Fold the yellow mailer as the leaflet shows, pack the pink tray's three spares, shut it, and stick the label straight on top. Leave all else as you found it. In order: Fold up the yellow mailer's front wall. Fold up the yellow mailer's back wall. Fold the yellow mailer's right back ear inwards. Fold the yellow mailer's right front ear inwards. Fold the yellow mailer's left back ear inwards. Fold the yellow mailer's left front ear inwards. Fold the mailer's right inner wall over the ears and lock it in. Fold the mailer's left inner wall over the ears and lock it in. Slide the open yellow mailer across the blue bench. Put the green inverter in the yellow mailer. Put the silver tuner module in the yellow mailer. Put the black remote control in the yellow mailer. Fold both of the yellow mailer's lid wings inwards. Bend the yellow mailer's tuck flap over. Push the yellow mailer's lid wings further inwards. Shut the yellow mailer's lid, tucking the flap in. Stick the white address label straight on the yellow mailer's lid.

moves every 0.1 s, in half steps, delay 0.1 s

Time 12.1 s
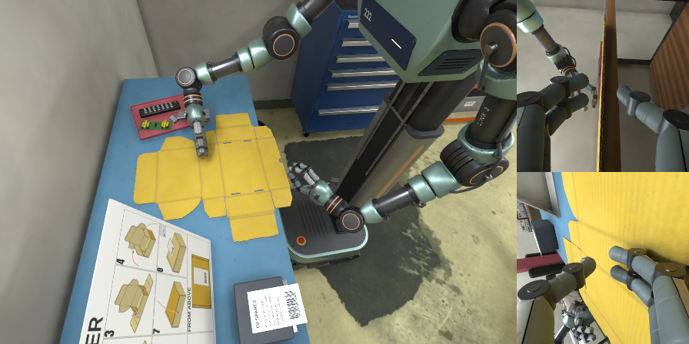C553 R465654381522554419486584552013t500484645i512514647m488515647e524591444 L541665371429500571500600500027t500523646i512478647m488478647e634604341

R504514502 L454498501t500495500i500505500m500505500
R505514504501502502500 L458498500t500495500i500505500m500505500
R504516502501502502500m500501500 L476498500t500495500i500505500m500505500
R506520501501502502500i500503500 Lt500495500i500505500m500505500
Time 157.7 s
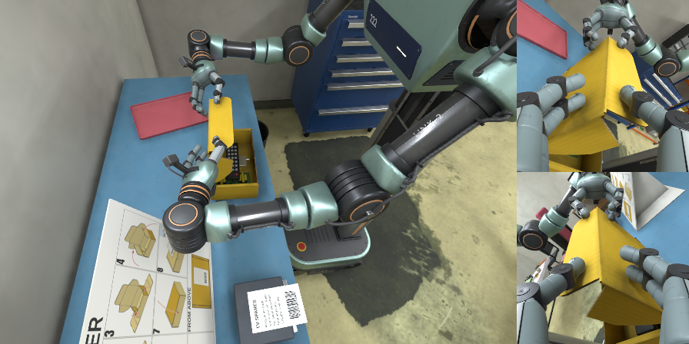C553 R474615391524522405424564496039t500472646i512526646m488532646e540601453 L479615351502522597576436513037t500527646i512473647m488473647e555597312

R507508500506490540500t500514496i500491498m500487498 L507506503484510536500t500486496i500511498m500511498
R506506501506492540500t500512496i500492498m500491498 L506506501484508536500t500488496i500509498m500509498
R506504501506494535500t500510497i500494499m500492498 L506504501486506532500t500489497i500507499m500509498
R506502501504496529500t500509498i500495499m500492498 L507502500490504527500t500493498i500503499m500507498
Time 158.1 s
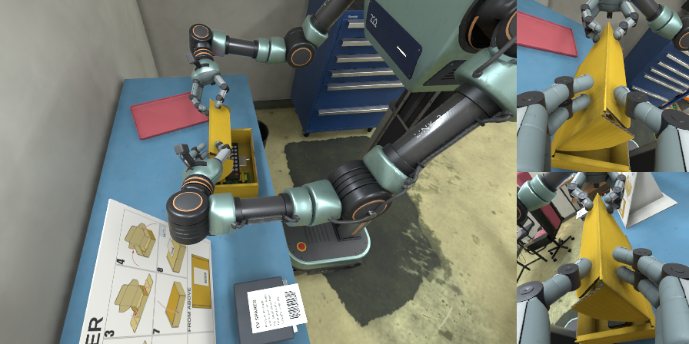C553 R476616390521533408408539493021t500481643i512517644m488521645e542602453 L480616351501533594591461513020t500519643i512483644m488480645e557599313

R507500503502498523500t500506499i500497500 L507500500491502521500t500497500i500500501m500504499
R510498503502498520500t500503500i500500501m500495500 L510498500491502519500t500501501i500497501m500502500
R514500502503498518500t500501500i500502501m500497500 L514500500494502516500t500502501i500496501m500501500
R520502503503498518500t500499501i500503502m500499501 L520502500496502518500t500501501i500497501
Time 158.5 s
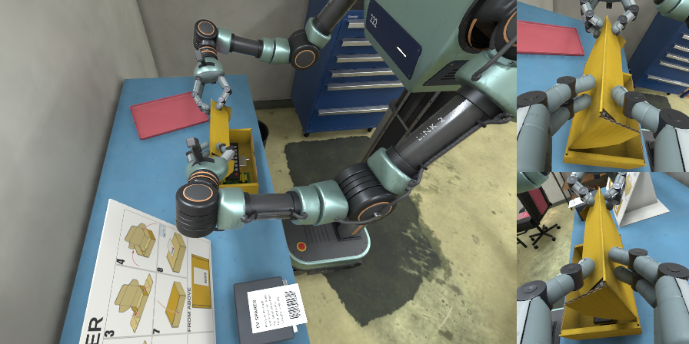C553 R477616391517539409403522491016t500483644i512514644m488519645e545604453 L481616351497539592596477513018t500517644i512484645m488481646e561601313

R530506504503498525500t500499501i500504501 L528506505493500525500t500501501m500501500
R537512503500500532500t500498501m500501500 L536510506490500531500
R541516505501500536500i500503501 L541514505490502534500
R539516507501498536500 L539516507490502534500i500499501m500501500
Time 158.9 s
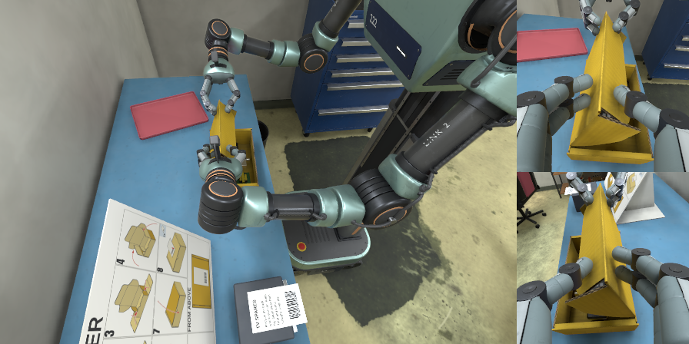C553 R483618391509543410400502491022t500480645i512518646m488521646e554607455 L487618352489543590599498513022t500520645i512482646m488480646e570605313

R537518503501498536500 L536518506490500534500m500501500
R534520503501500536500t500499500i500501500 L533520506489500533500t500500499
R532522504501500536500i500501500m500499500 L532522507490500534500t500500499i500499500m500501500
R532526504501500536500 L532526507490500534500t500499500
